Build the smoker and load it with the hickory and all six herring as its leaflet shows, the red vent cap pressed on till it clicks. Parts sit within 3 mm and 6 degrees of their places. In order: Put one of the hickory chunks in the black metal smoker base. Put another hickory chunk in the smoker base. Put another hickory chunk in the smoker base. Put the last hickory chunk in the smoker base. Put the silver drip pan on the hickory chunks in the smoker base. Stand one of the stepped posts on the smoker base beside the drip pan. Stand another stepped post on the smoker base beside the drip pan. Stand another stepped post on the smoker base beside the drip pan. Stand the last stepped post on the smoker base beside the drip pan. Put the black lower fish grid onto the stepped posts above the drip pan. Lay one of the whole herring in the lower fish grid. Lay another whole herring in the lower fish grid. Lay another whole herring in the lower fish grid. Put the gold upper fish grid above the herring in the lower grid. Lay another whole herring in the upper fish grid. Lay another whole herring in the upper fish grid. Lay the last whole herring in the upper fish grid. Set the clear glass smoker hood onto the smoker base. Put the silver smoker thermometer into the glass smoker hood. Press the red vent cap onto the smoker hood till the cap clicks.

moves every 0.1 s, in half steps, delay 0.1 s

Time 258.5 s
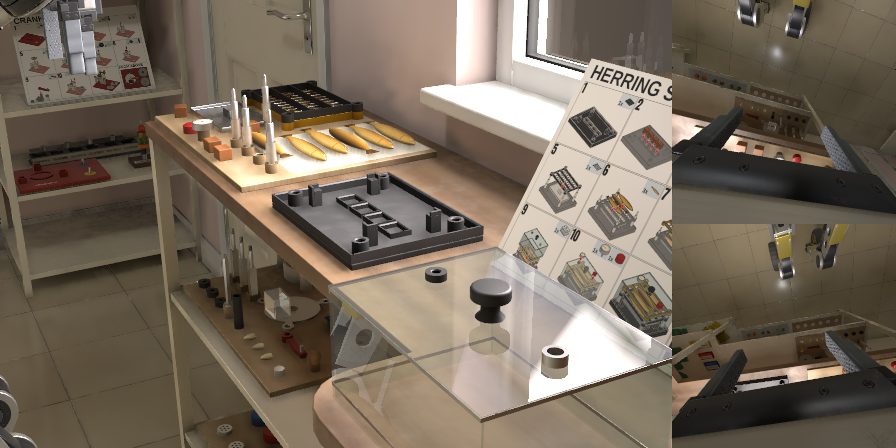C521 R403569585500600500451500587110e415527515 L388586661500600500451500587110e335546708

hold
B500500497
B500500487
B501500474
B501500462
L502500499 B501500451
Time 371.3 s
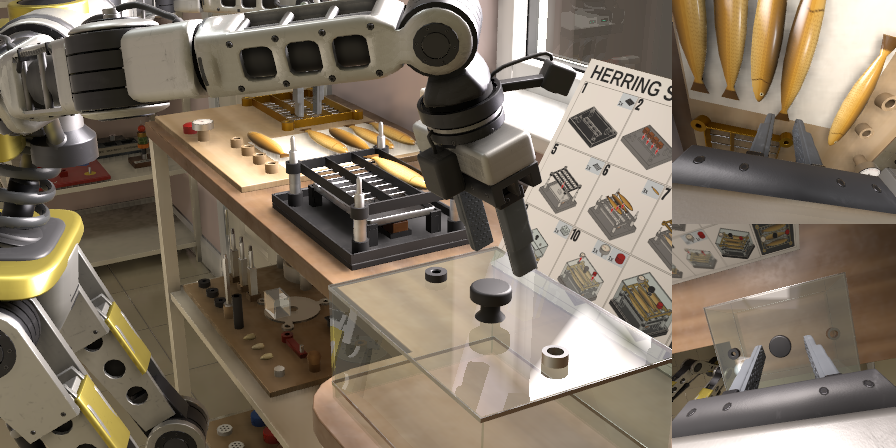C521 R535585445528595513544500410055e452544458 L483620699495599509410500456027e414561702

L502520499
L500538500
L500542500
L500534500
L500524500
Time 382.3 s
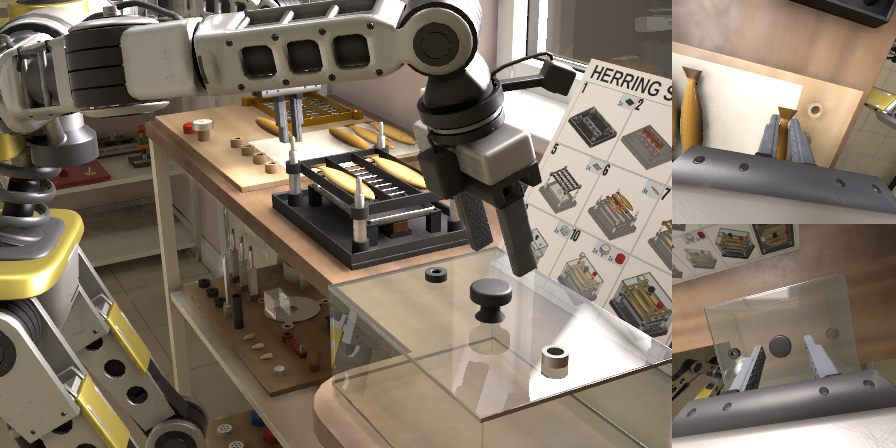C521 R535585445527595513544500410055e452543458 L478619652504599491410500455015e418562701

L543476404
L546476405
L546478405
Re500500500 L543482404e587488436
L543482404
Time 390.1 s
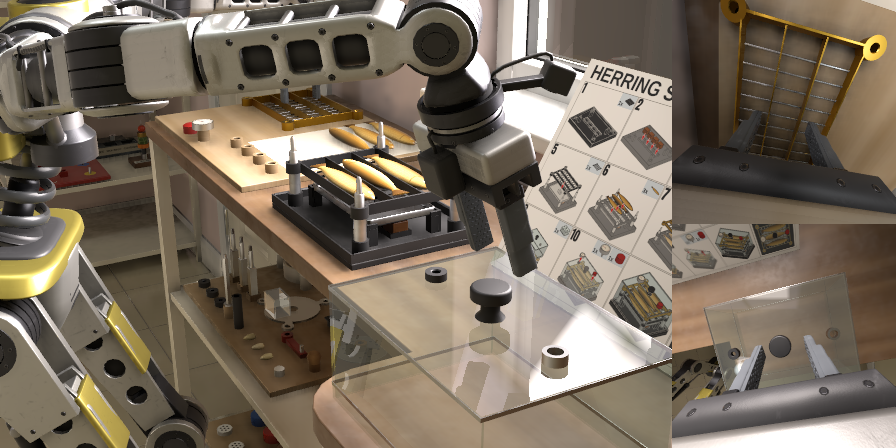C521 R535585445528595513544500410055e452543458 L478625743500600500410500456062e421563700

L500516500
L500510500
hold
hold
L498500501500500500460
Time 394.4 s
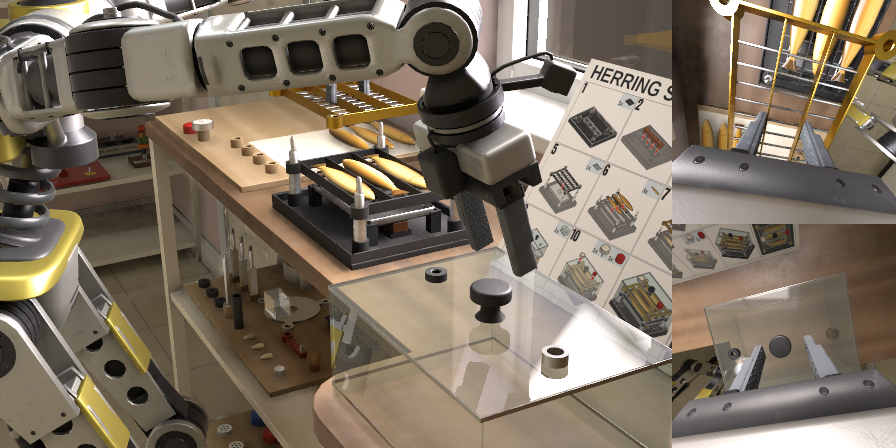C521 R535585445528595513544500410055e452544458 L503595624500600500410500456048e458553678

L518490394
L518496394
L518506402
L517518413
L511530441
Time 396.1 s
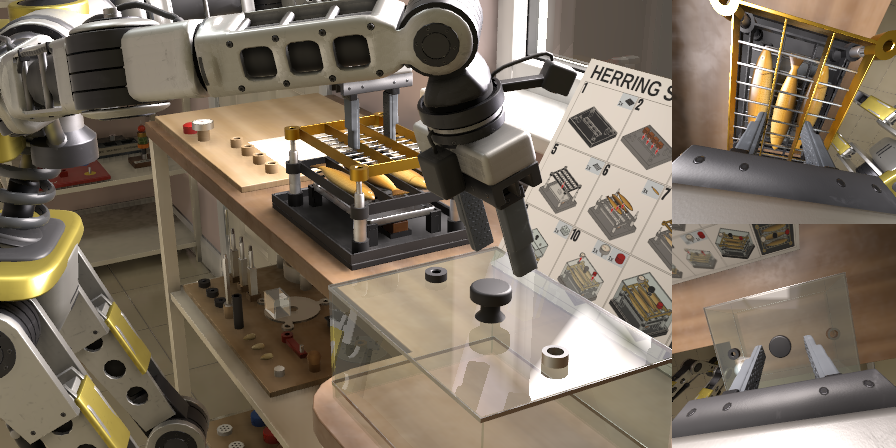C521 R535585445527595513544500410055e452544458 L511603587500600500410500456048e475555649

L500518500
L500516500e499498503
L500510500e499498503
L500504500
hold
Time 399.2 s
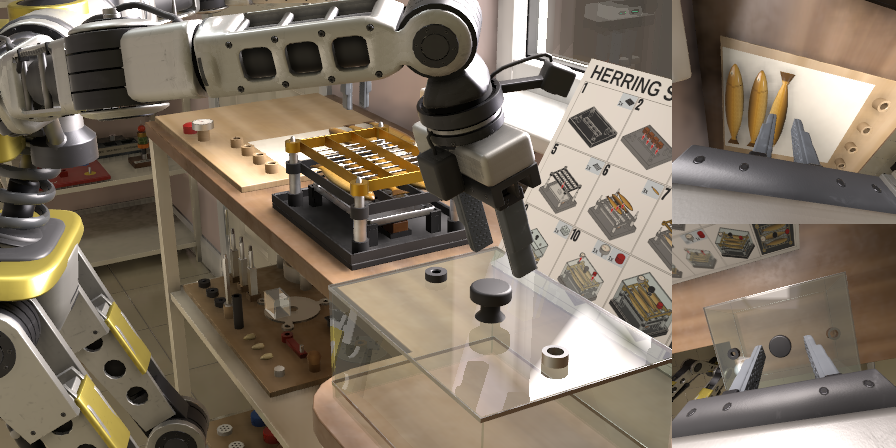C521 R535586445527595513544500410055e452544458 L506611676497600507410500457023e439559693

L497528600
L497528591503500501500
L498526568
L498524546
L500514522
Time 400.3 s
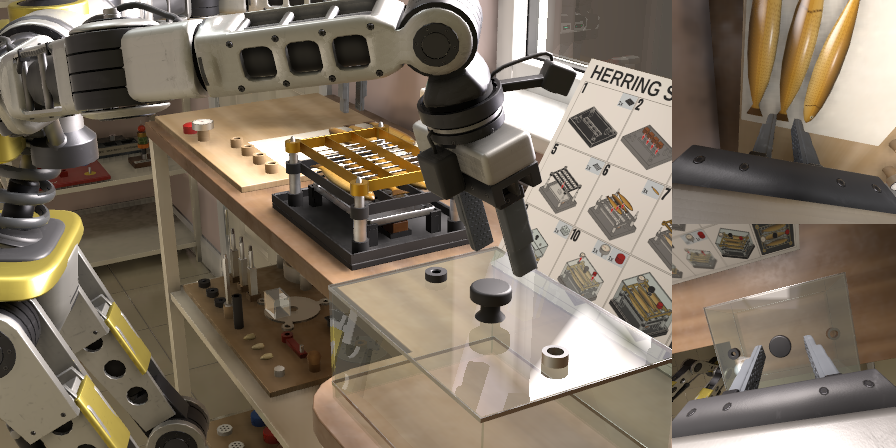C521 R535585445528595513544500410055e452544458 L504620703495599509410500457023e435562695

L503536501
L503542501
L500534500
L500524500
L500514500
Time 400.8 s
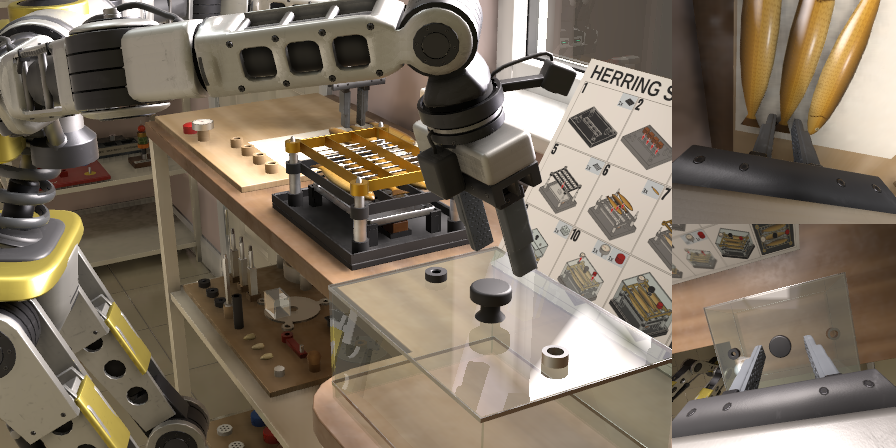C521 R535585445528595513544500410055e452544458 L505628704495599509410500457023e436564695

L502508499
hold
hold
L500498500500500500496
hold
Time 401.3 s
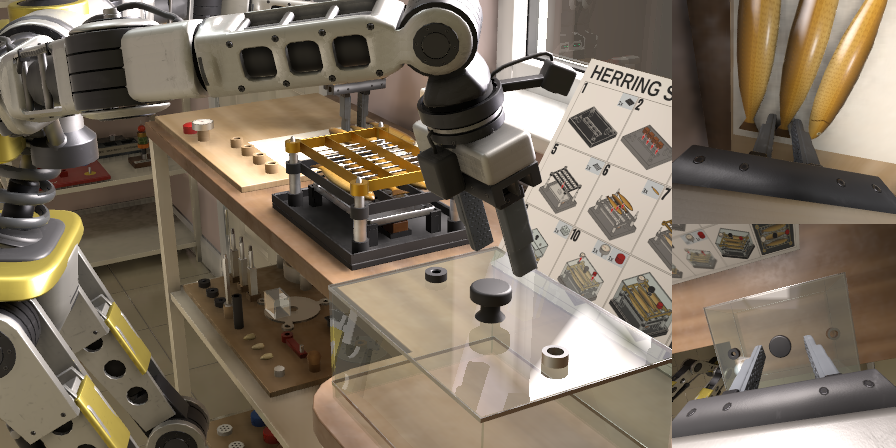C521 R535585445528595513544500410055e452544458 L505630704495599509410500457023e436565695

L500500500500500500496
L500500500
L500500500500500500496
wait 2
L500500500502500499506
hold
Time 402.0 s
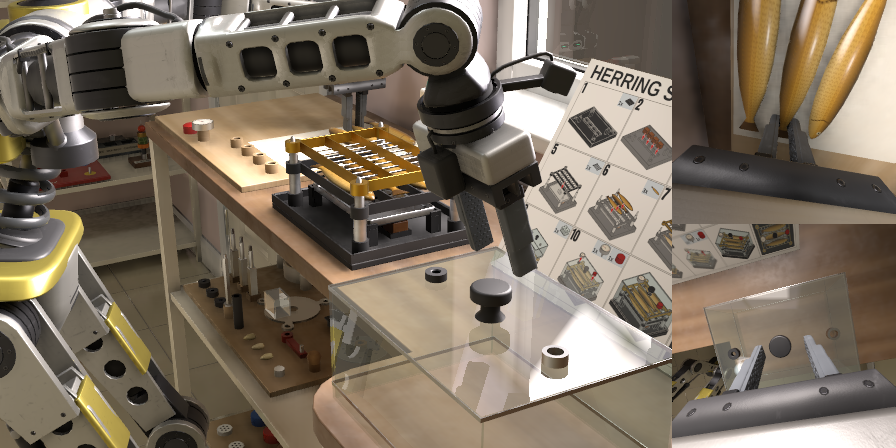C521 R535585445528595513544500410055e452544458 L505630704495599509410500457015e436565695

hold
L499480498
L500460491
L503446465
L504442437
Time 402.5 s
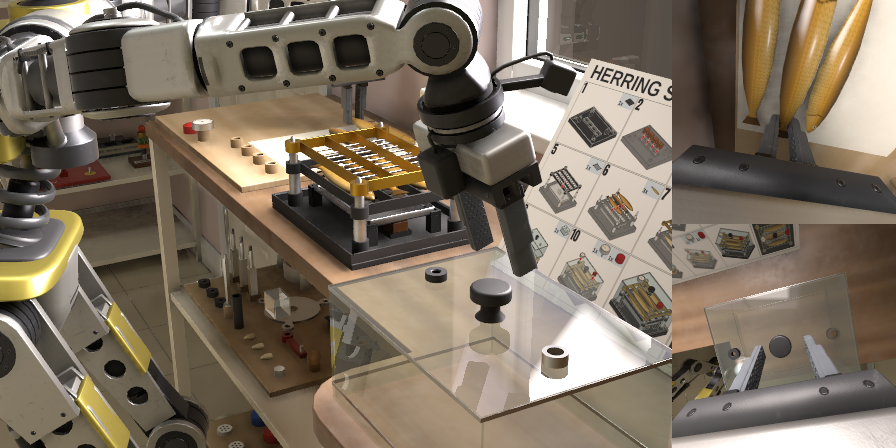C521 R535585445528595513544500410055e452544458 L505624702496599510410500457015e435563695

L505444417498500501500e513480495
L506448405e519478488
L506452401
L506454401
L507456398
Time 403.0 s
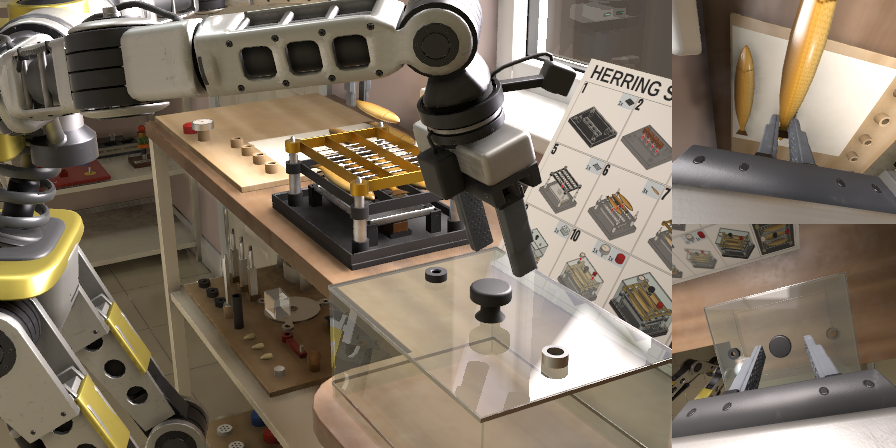C521 R535585445527595513544500410055e452544458 L507610679496599510410500457015e439559693

L507458398
L507460398
L507460398
L507462398
L506464396e547476452
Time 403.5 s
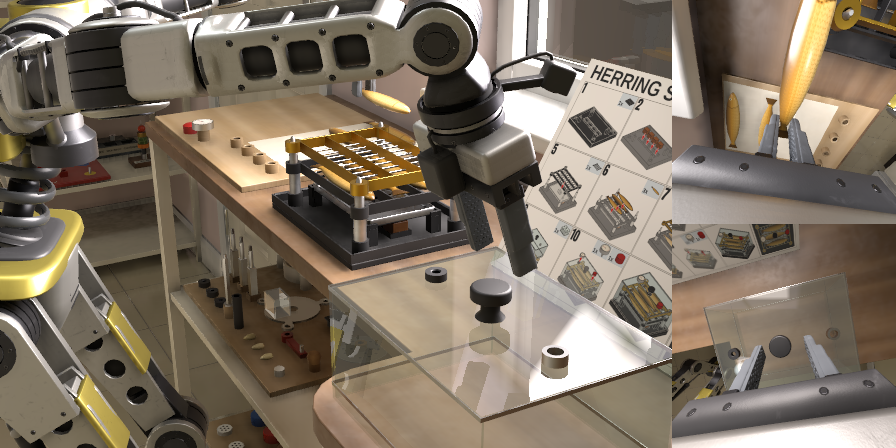C521 R535585445528595513544500410055e452544458 L509599651495599510410500457015e450555686

L508468395
L507474394e545472442
L507482394e544468435
L507492394500498500500e540476433
L507512402
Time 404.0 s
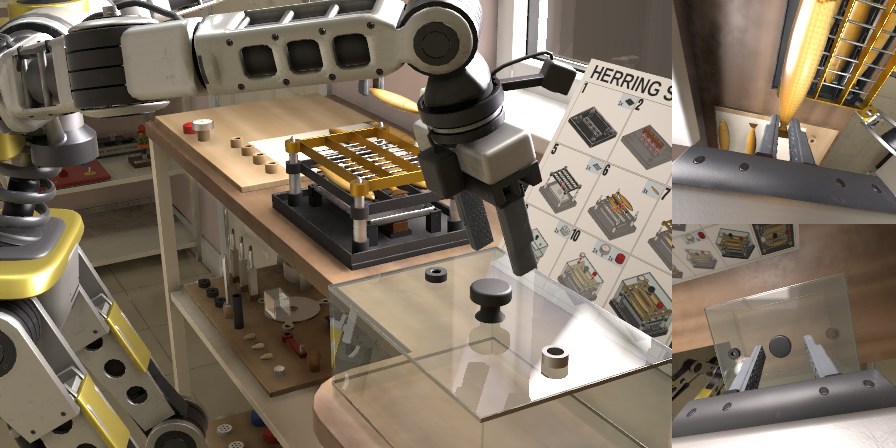C521 R535585445528595513544500410055e452543458 L512592623495599510410500456015e463548671

L506534419
L504544451
L500542478
L499526494
hold
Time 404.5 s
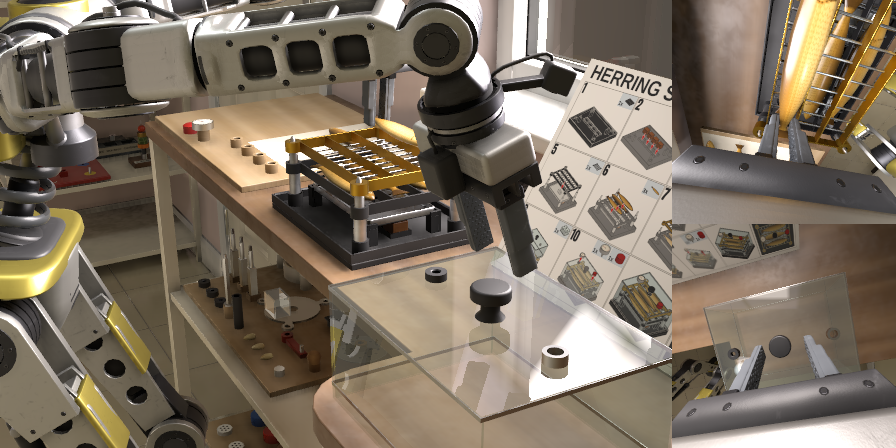C521 R535585445528595513544500410055e452543458 L513601608495599510410500456015e471550659

hold
hold
L501506502
L501516502
L501522502
L500520500497500499500
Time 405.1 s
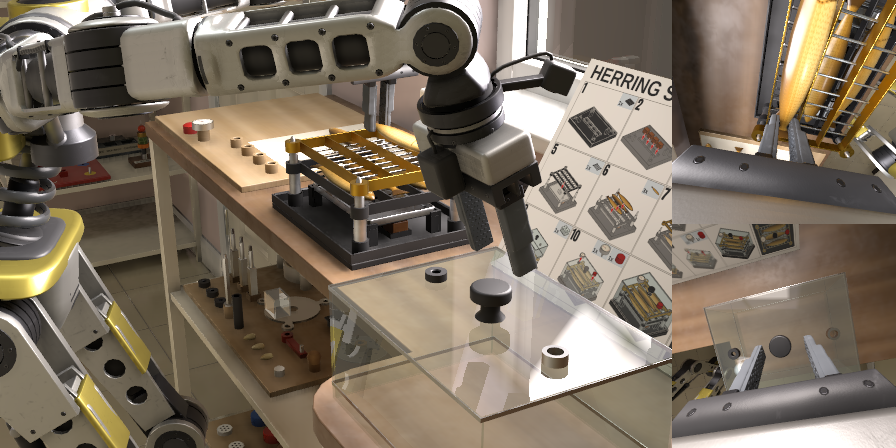C521 R535585445528595513544500410055e452543458 L513603608495599510410500456015e471551659

L500516500
L500512500
L500508500
L500504500
hold
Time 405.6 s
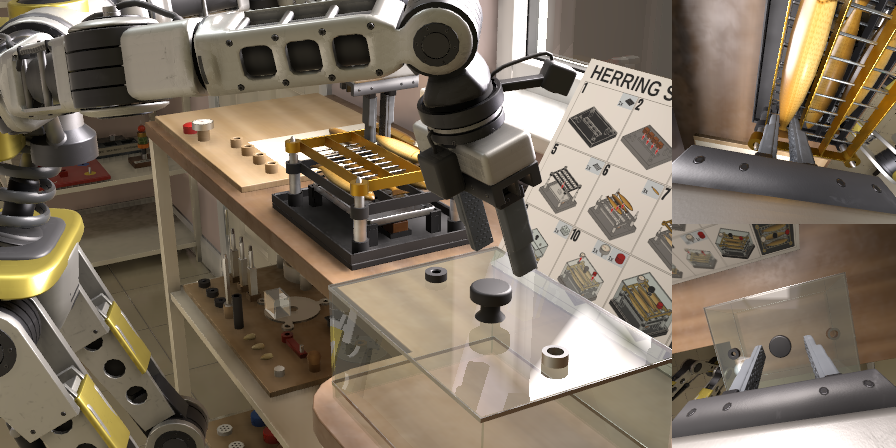C521 R535585445528595513544500410055e452543458 L513607608496600509410500456015e471553660

hold
L500500500500500500510
L500500500500500500505
hold
hold
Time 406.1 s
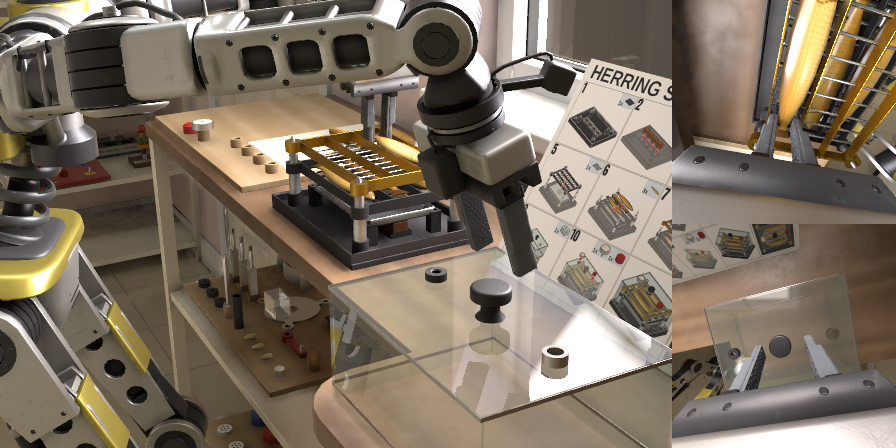C521 R535585445528595513544500410055e452543458 L513607608496599509410500456020e471553660

L500496500
L500480500
L500464504
L499460530
L499466561497500499507
L499484586494500496500
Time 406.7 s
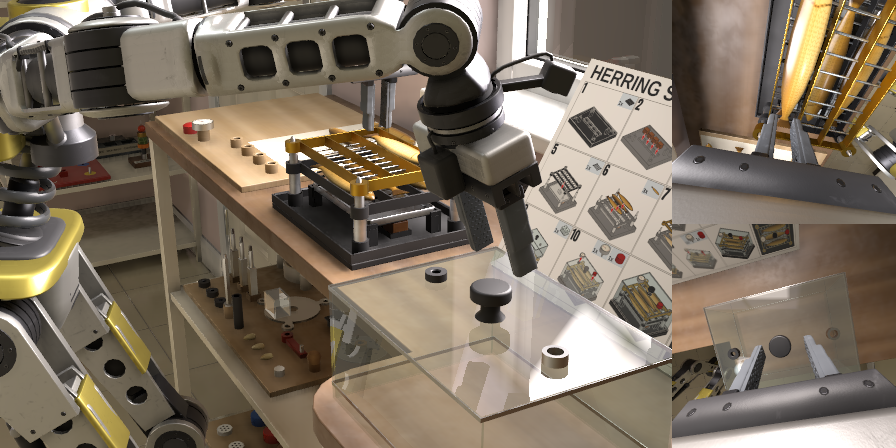C521 R535585444528595514544500410055e452543458 L513601611496600509410500456020e469551661

L498500598491500496500
L499514601489500496500
L499518601489500496500
L499524599491500496500
L499526599491500496500
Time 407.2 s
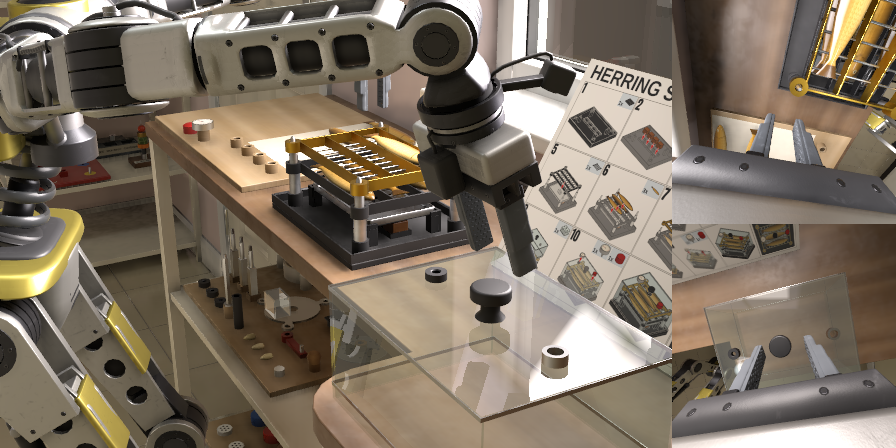C521 R535585445528595514544500410055e452543458 L512601636499600501410500456027e456553680

L499534597491500496500e448512544
L499542592491500496500
L499550579494500496500
L498556564494500496500
L499552538
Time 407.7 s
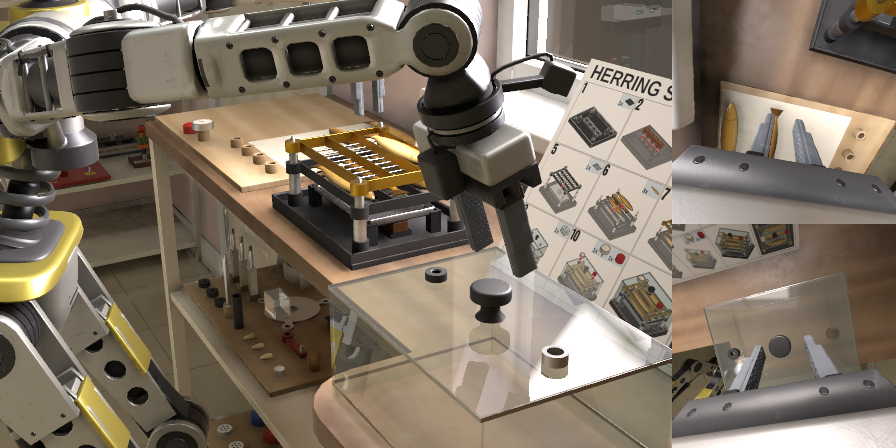C521 R535585445528595513544500410055e452544458 L511611660504600493410500456027e442558691

L500542518
L500524504500500500500
hold
hold
hold
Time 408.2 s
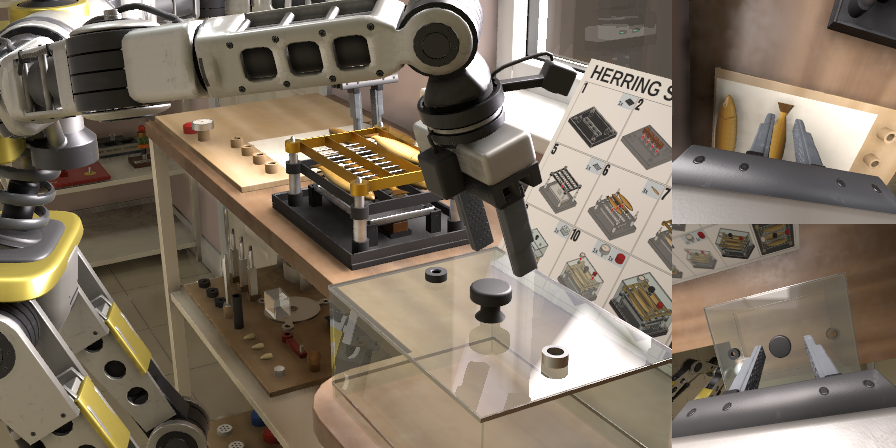C521 R535585445528595513544500410055e452544458 L511620666505599491410500456027e440562693

hold
L500518500
L500536500500502500500
L502542499
L502534499
L500524500
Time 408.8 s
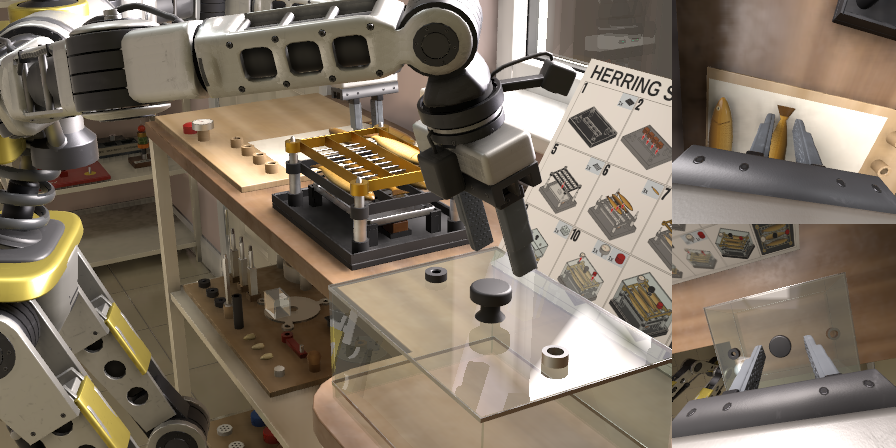C521 R535585445528595513544500410055e452544458 L511626666504599491410500457027e440563693

L498516501
hold
hold
L500500500500500500496
hold
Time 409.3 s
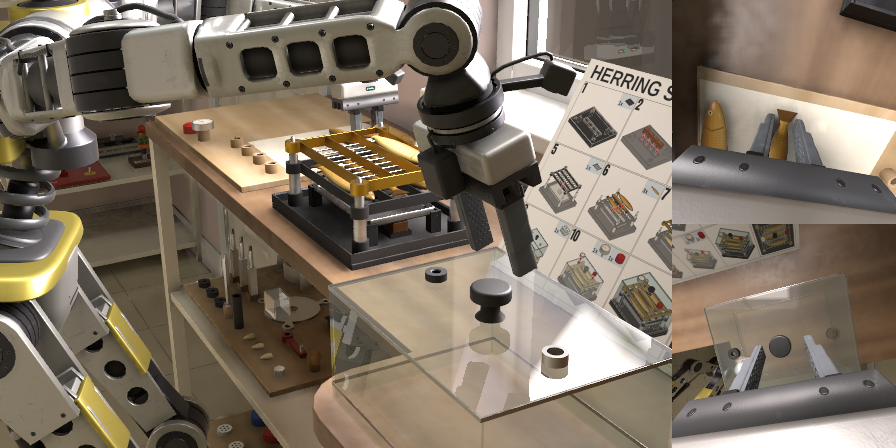C521 R535585445528595513544500410055e452544458 L511630666504599491410500457027e441565692

L500500500500500500496
hold
L500500500500500500496
hold
L500500500500500500496
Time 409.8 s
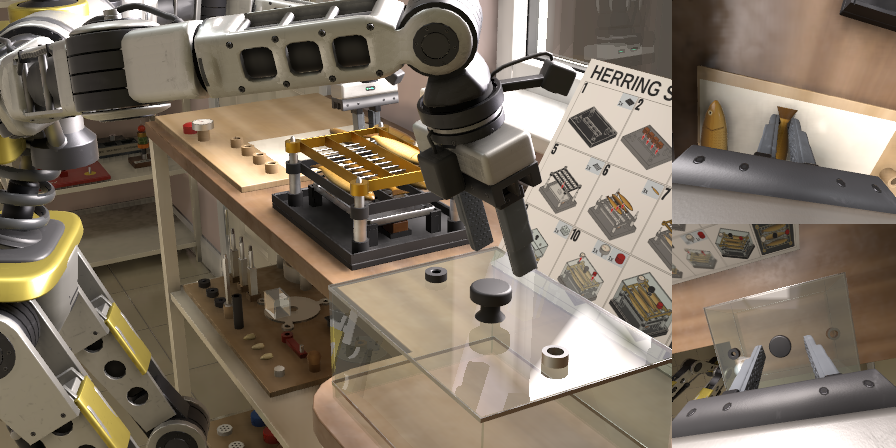C521 R535585445528595513544500410055e452544458 L511630666504599491410500457016e441565692

hold
hold
L500500500500500500506
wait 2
L500480500
L501458497
L503432487
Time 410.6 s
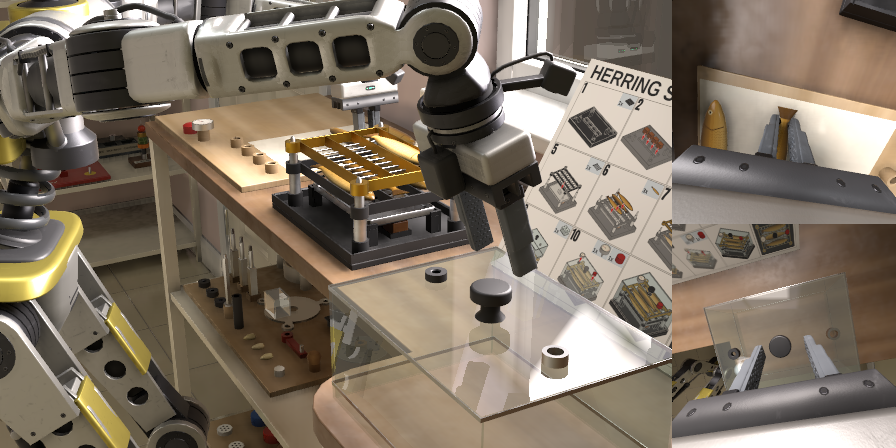C521 R535585445527595513544500410055e452544458 L511628666504599491410500457015e440564692

L501420475
L503416452
L503424431e525470483
L504438415e535472476
L503452404e542476468
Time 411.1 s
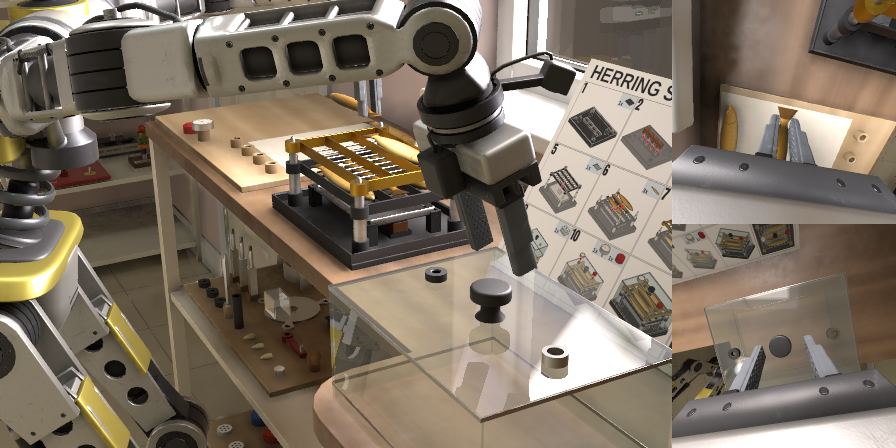C521 R535585445528595513544500410055e452544458 L512609656505599491410500457015e444558691

L505468399
L506476396
L505482394
L504488393500498500500
L506494392
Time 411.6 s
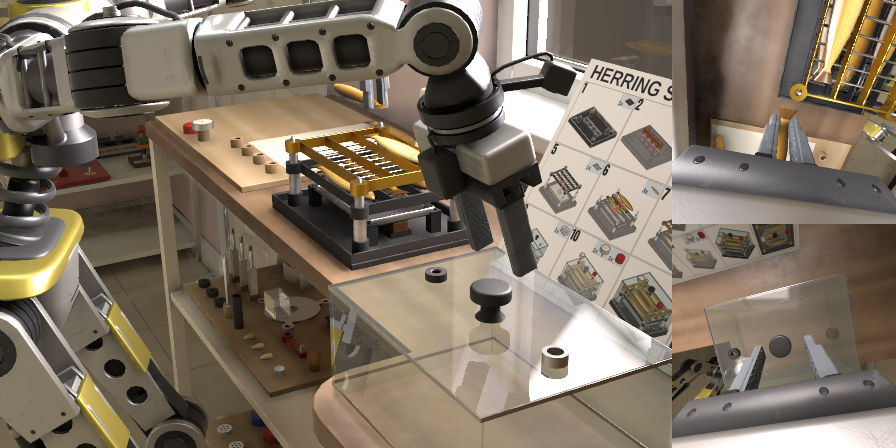C521 R535585445528595513544500410055e452543458 L514600629504599491410500457015e456554680

L506496392
L504498393e542488432
L505498394
L505498394
L504500393
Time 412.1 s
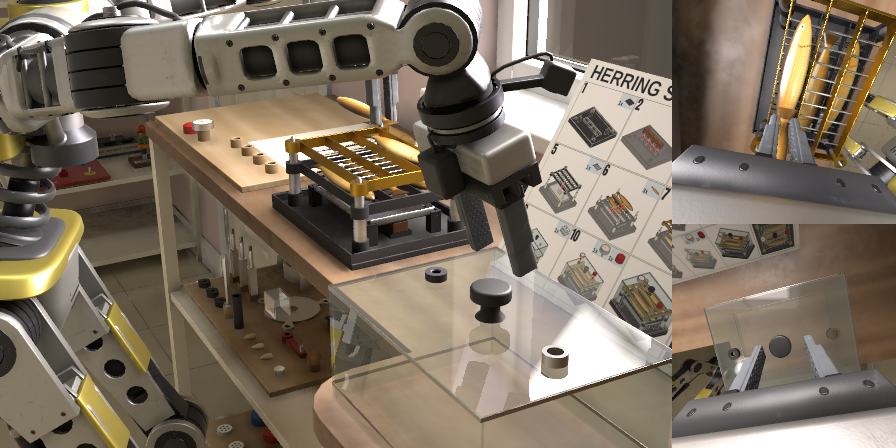C521 R535585445528595513544500410055e452543458 L516599601504600491410500456015e469551662

L504504397
L505506408
L503510431
L502512454
L502510477
